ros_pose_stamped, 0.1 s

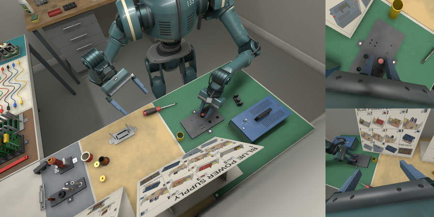R 432 -294 257, 63 43 -64, 57 -82 1, 110. L 479 4 53, 19 -32 -93, -88 -48 -1, 33. Base. Camera 800 -251 747, -52 8 -85, 31 95 -9
right_pose: {position: {x: 0.4319, y: -0.2944, z: 0.2574}, orientation: {x: -0.864, y: -0.274, z: -0.405, w: 0.122}}
right_gripper: {position: 0.1100}
left_pose: {position: {x: 0.4792, y: 0.0044, z: 0.0532}, orientation: {x: 0.844, y: -0.501, z: 0.167, w: 0.092}}
left_gripper: {position: 0.0327}
base: {forward: 0.0000, left: 0.0000, turn_left: 0.000}

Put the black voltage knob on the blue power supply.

right_pose: {position: {x: 0.4320, y: -0.2943, z: 0.2573}, orientation: {x: -0.864, y: -0.274, z: -0.405, w: 0.122}}
left_pose: {position: {x: 0.4765, y: 0.0020, z: 0.0500}, orientation: {x: 0.856, y: -0.478, z: 0.174, w: 0.094}}
base: {forward: 0.0000, left: -0.0001, turn_left: 0.000}
